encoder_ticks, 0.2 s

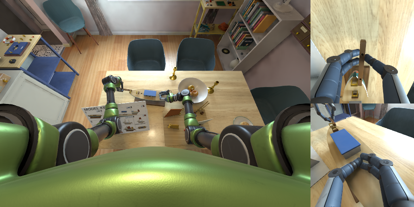R joints 3 7 68 67 -92 3, 557 -49 893, 56 67 -49, 77 -64 1, 0, tips 0 -8 144, 12 4 146, -12 0 142. L joints 14 15 76 20 -54 149, 622 320 886, 3 -2 -100, 98 -18 3, 6, tips 0 11 145, 12 -12 146, -12 -12 146. Torso joints 749. Base. Head 0 66. Camera 91 3 1732, 41 0 -91, 0 -100 0
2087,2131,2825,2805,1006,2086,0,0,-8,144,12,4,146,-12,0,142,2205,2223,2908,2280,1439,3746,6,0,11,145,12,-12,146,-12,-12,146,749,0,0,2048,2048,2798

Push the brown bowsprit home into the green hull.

2090,2132,2812,2799,1007,2085,0,0,-7,144,12,4,146,-12,7,146,2209,2229,2901,2282,1437,3741,0,0,-19,126,12,14,133,-12,14,132,749,0,0,2048,2047,2798
